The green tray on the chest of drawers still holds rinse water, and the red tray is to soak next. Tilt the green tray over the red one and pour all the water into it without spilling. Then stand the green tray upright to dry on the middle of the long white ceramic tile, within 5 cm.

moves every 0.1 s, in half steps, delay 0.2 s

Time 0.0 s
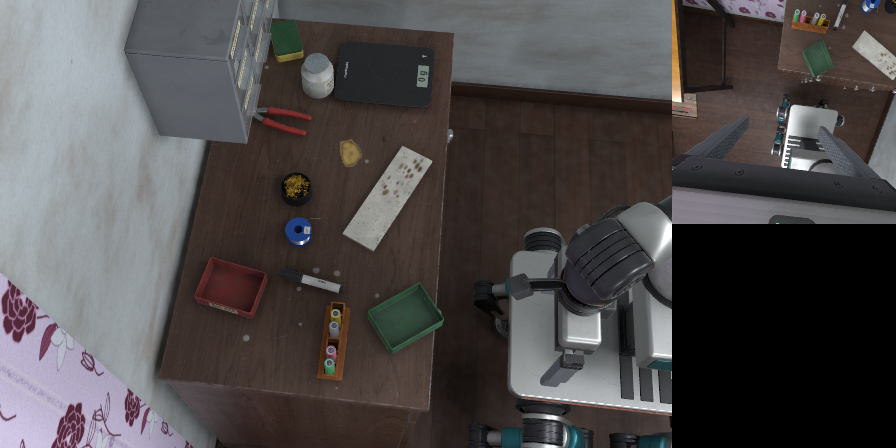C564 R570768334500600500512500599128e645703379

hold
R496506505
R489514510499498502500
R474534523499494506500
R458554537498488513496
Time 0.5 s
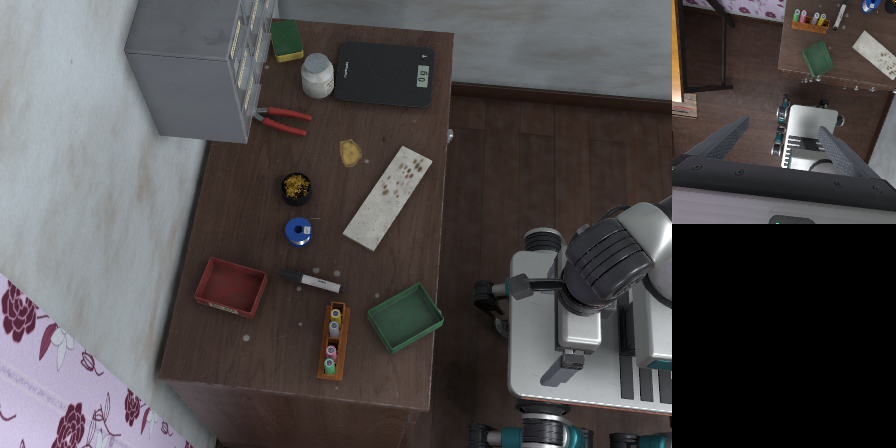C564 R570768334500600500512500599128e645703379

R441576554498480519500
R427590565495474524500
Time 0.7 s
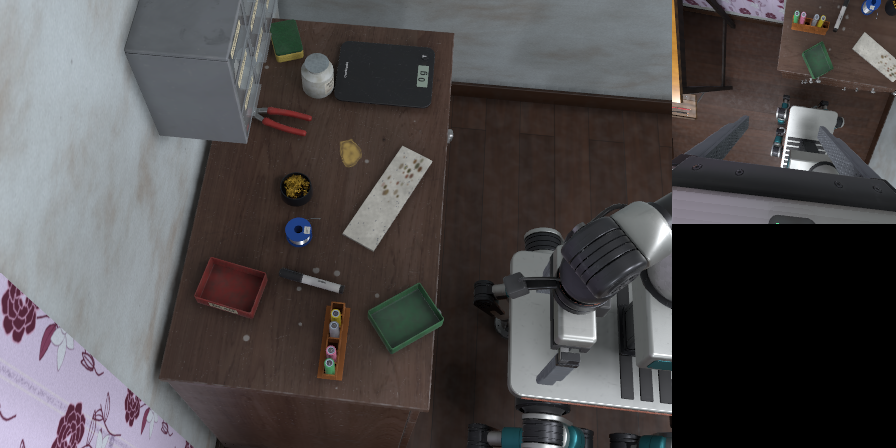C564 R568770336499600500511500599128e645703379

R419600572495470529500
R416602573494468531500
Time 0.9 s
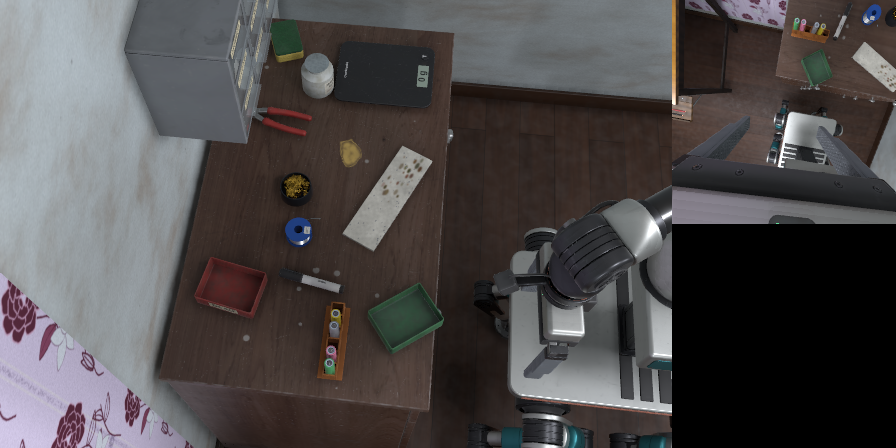C564 R563776339495600499506502600124e646703380

R417604571495466533500
R417602571494466535496
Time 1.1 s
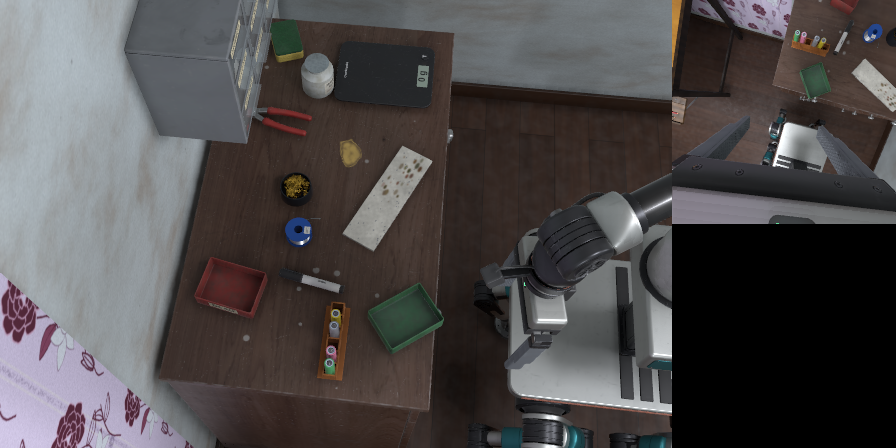C564 R558782344489599497500503600124e646703381

R421600564494466535500
R427596560495468533500
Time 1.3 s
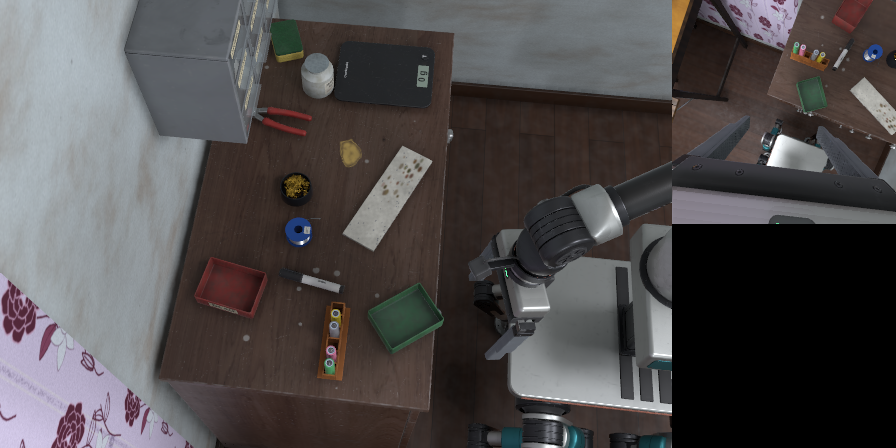C564 R549793351479598492487505599124e646703382

R434590555494472531500
R444584548496476527500
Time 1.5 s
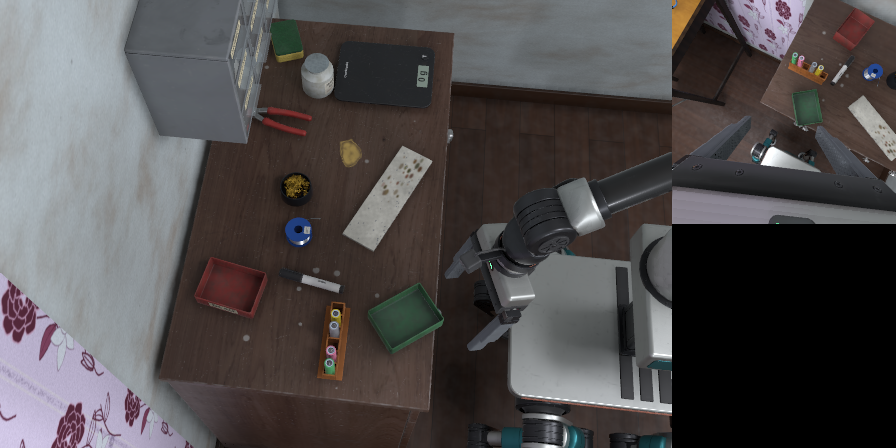C564 R542802356471595488476505597120e644703382

R451578543496480522500
R459574536498484519497
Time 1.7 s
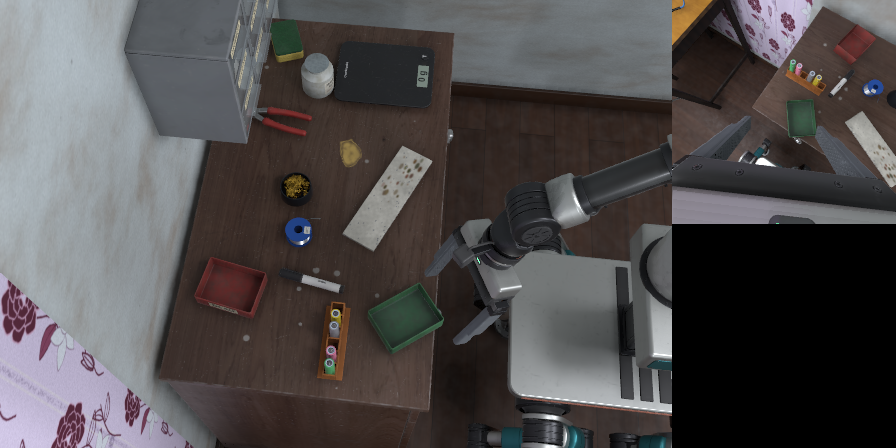C564 R538808360465592484469505595120e640704382

R465572532499486517500
R470572526499486515500
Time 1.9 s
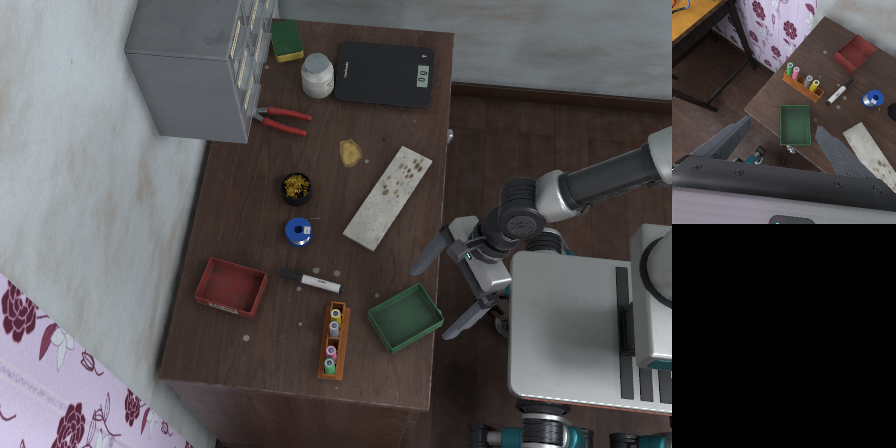C564 R532817365459589479461504592120e634705382

R477568520498488513500
R484558515499490511497
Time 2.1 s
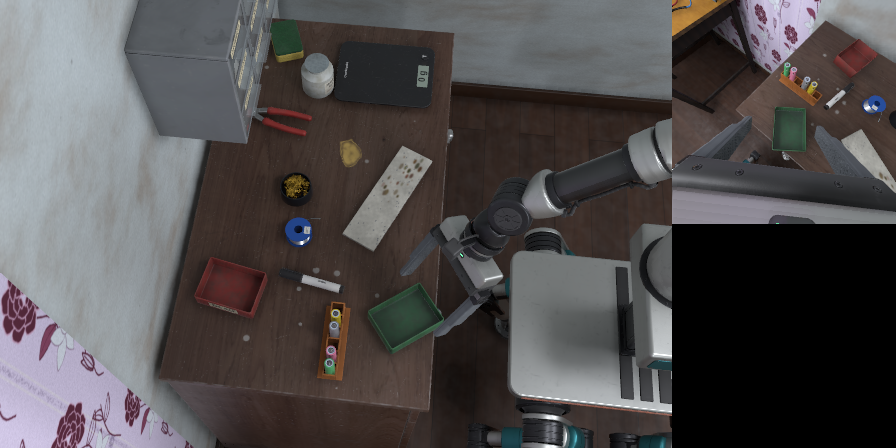C564 R529823367456586476457503590117e629706383

R491546509
R496538505
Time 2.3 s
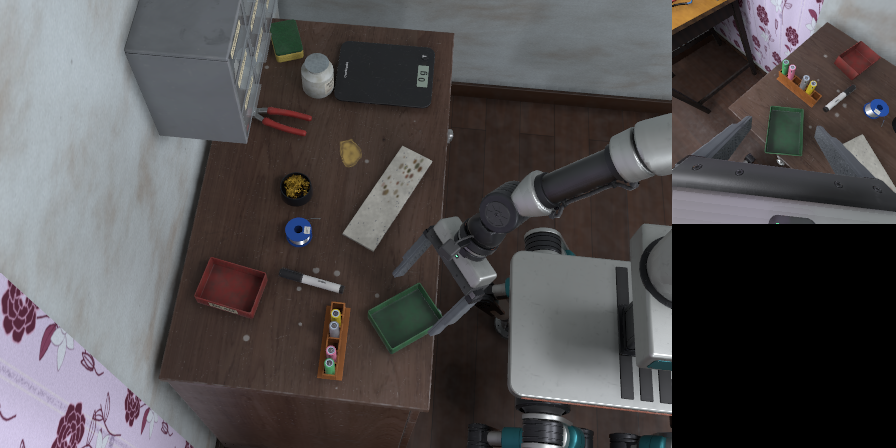C564 R527829369453585474453501588117e623708386

R497526501
hold
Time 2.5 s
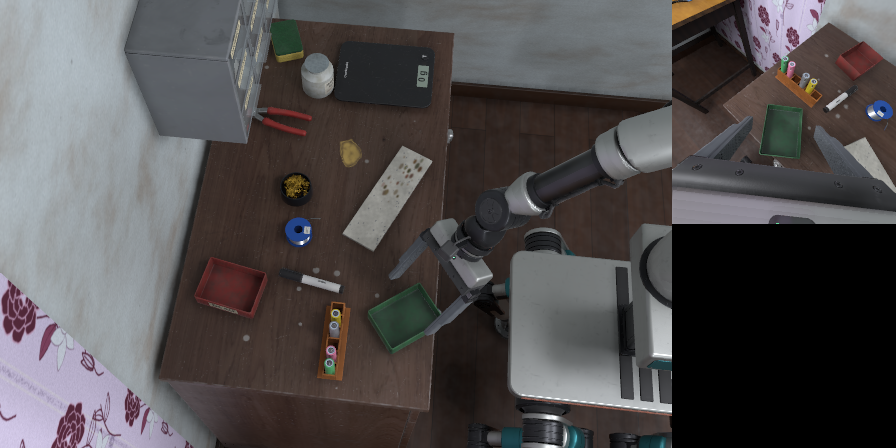C564 R526834370452583473451500587114e619710388

hold
hold
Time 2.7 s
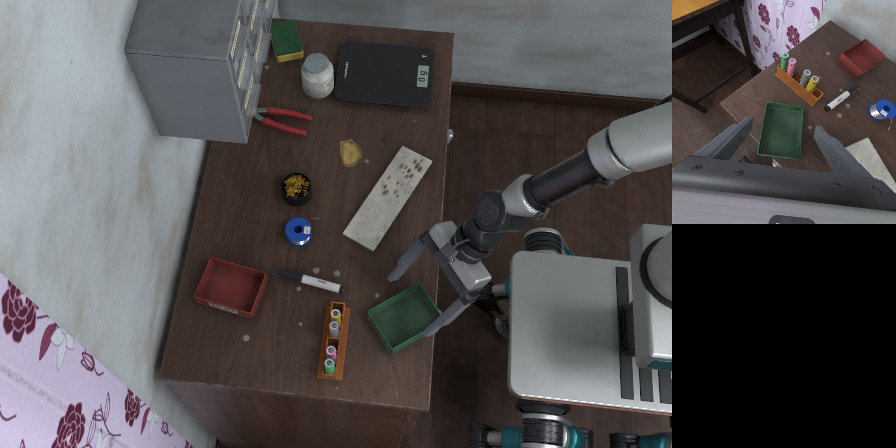C564 R525837370451583473451500587114e617711390

R500502500500500500494
R498512499
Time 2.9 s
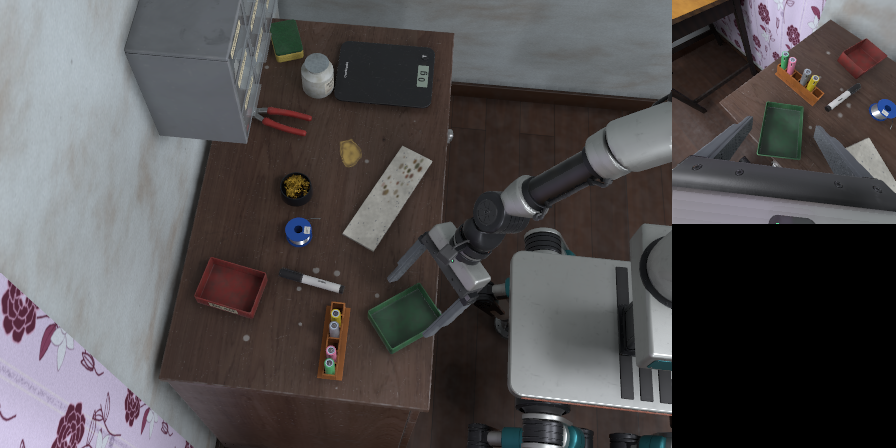C564 R525837370451583473451500587114e617711390

R496528498500500500493
R495550497500500500494e459522520
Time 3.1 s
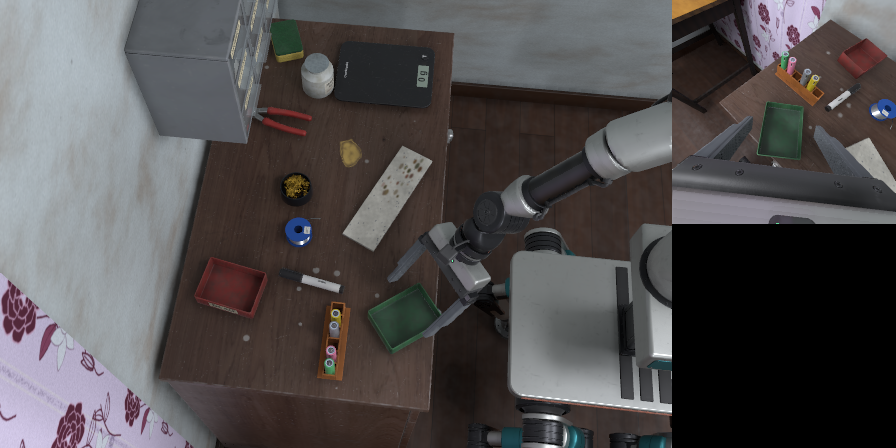C564 R525837370451583473451500587113e617711390

R495566497
R497570496
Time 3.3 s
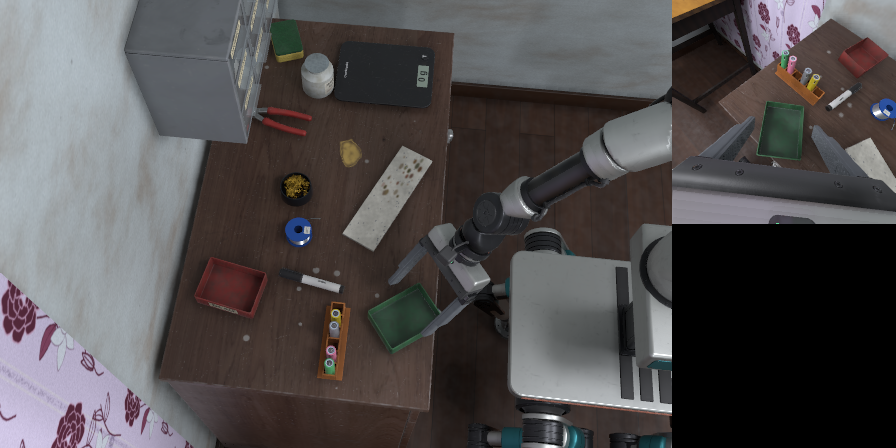C564 R525839370451583473451500587106e615712391

R498564499
R499546497
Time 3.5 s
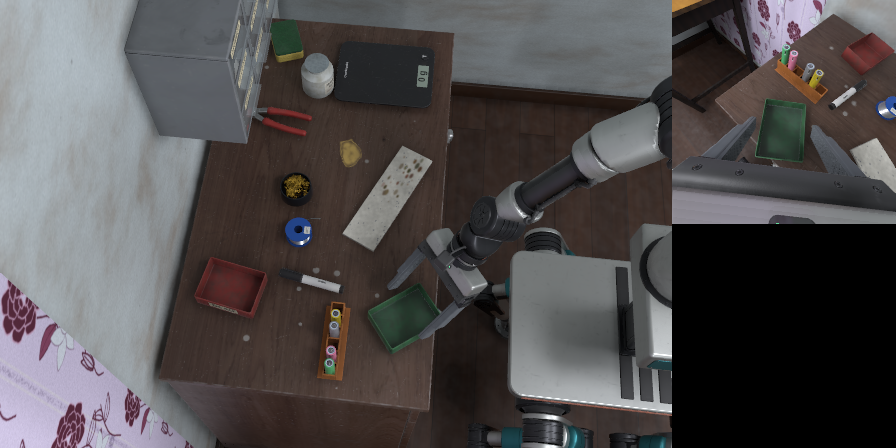C564 R524844370451583473451500587102e611714393

R500530500
R499514502
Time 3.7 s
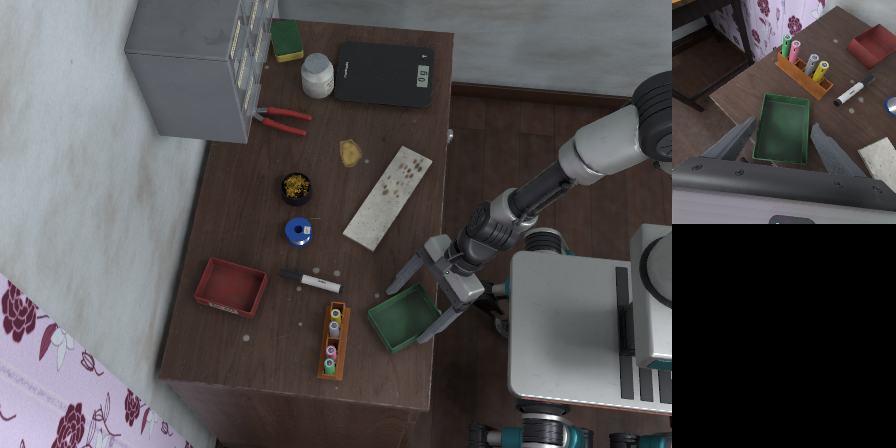C564 R524850370451583473451500587102e606717394

hold
hold
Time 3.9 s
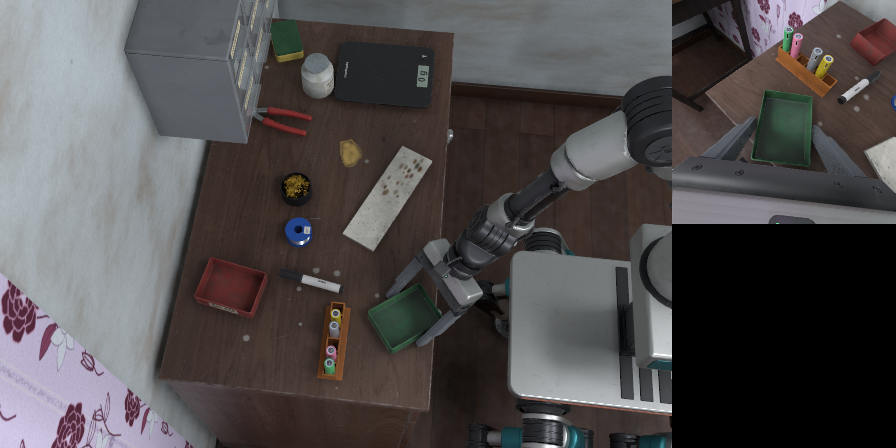C564 R524853369451583473451500587102e604718393

R500500500500500500493
hold
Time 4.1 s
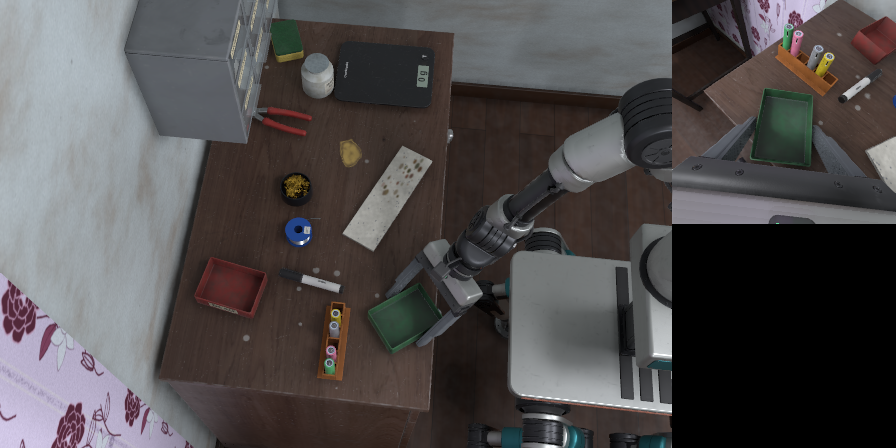C564 R524854370451583473451500587102e603719393

R500500500500500500493
R500500500500500500493
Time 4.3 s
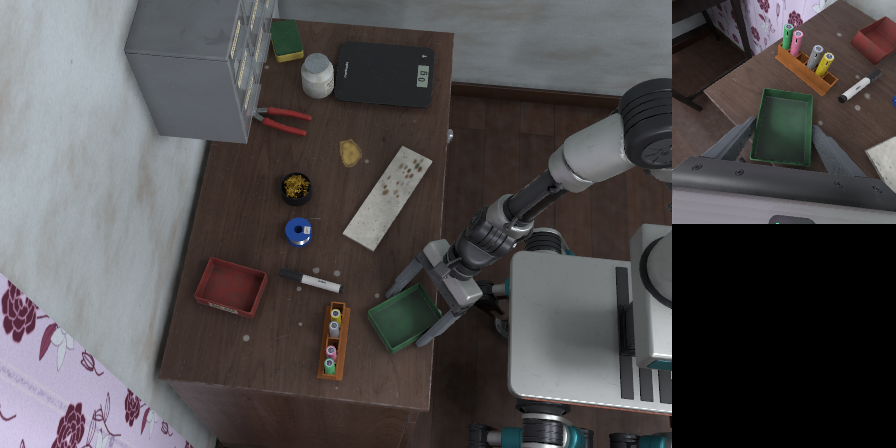C564 R524854370451583473451500587102e603719393

R500500500500500500493
hold
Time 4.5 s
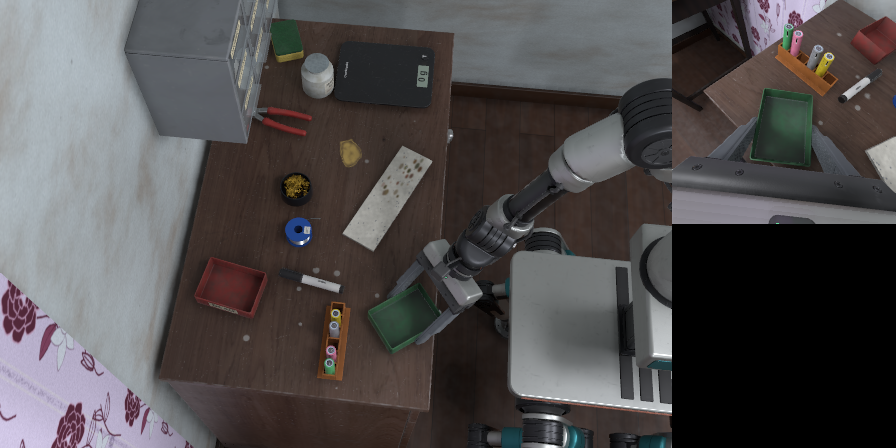C564 R524854370451583473451500587092e603719393

hold
R500500500500500500493
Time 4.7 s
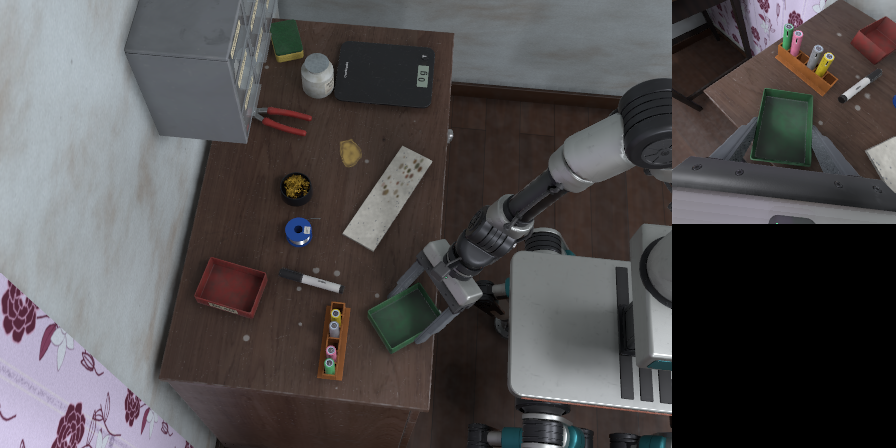C564 R524854370451583473451500587090e603719393

R500500500500500500504
hold
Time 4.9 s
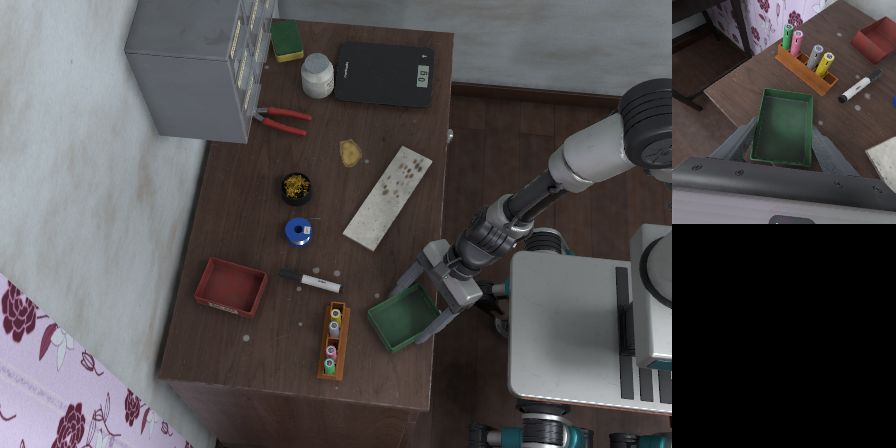C564 R524854370451583473451500587090e603719393

hold
hold
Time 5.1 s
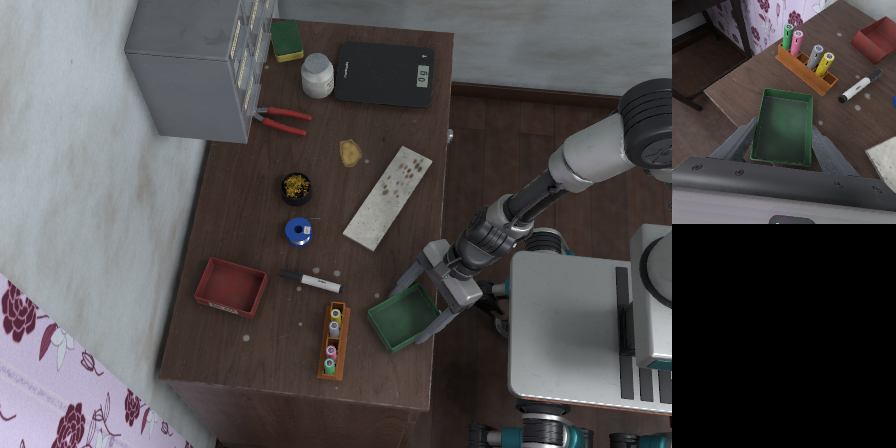C564 R524854370451583473451500587090e603719393

hold
R500494500
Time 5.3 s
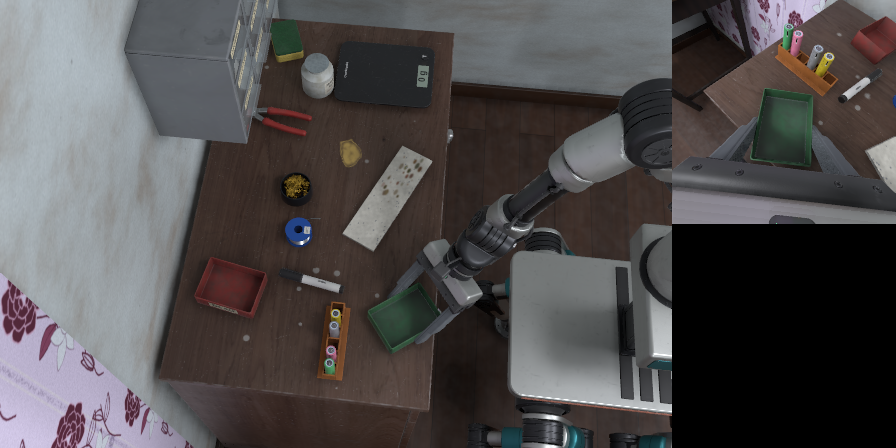C564 R524854370451583473451500587090e603719393

R500484500
R500466500
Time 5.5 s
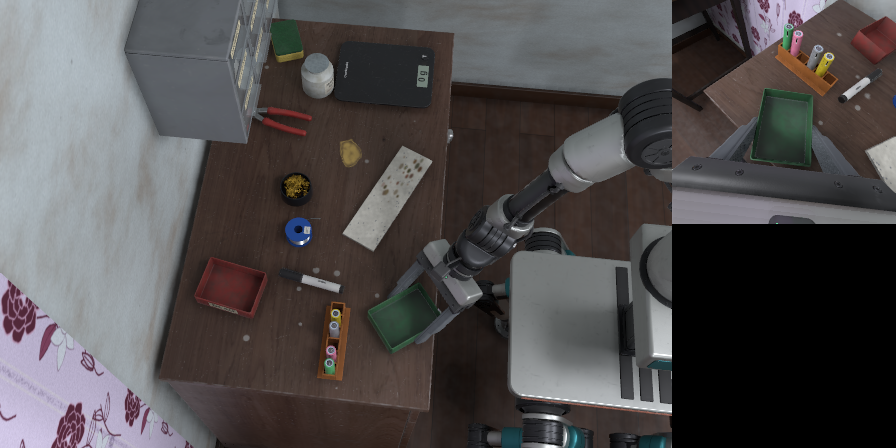C564 R524854370451583473451500587090e603719393

R500450500
R500438500
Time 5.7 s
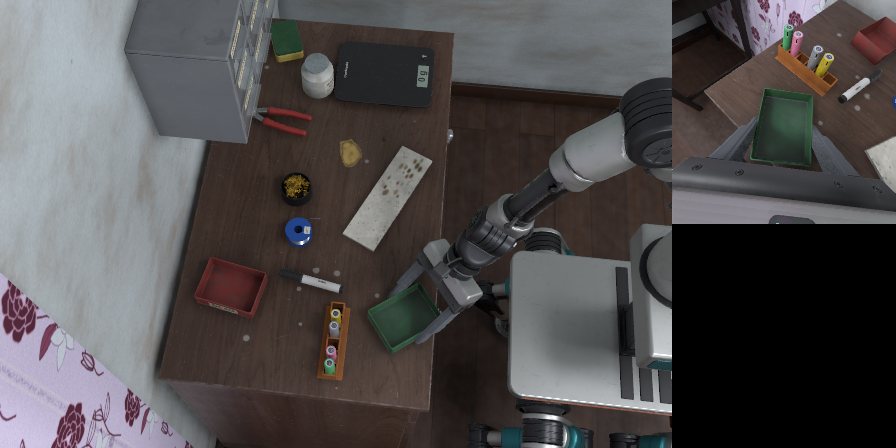C564 R524853370451583473451500587090e604718393

R498436499
R500446500
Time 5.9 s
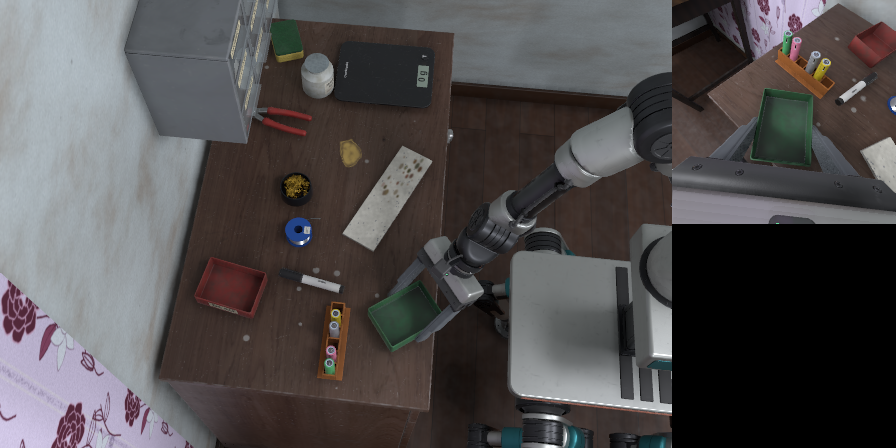C564 R524849370451583473451500587090e607716395

R500462500
hold
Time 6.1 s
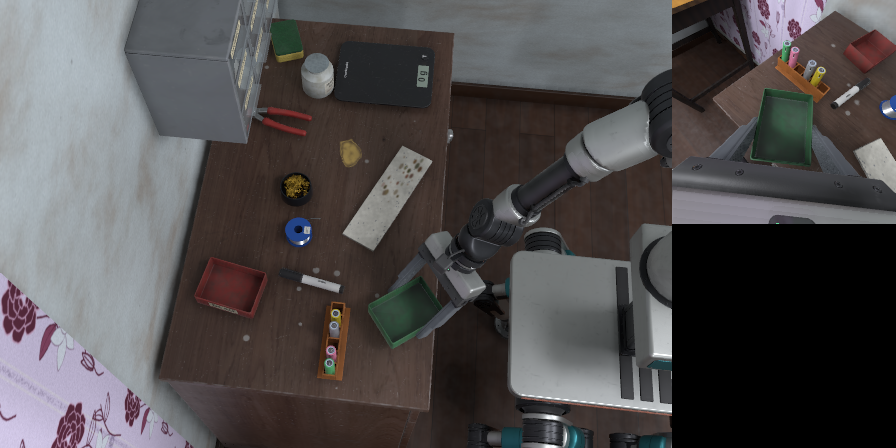C564 R524844370451583473451500587090e611714394

R500490500
hold
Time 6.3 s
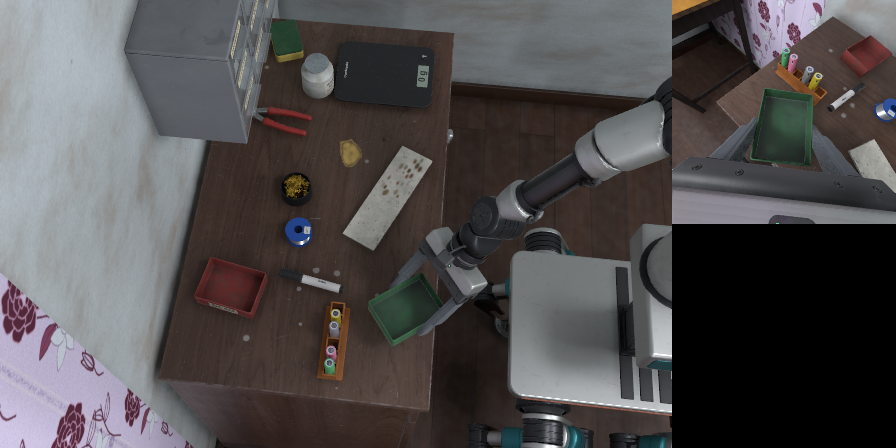C564 R524840370451583473451500587090e614712392

hold
hold
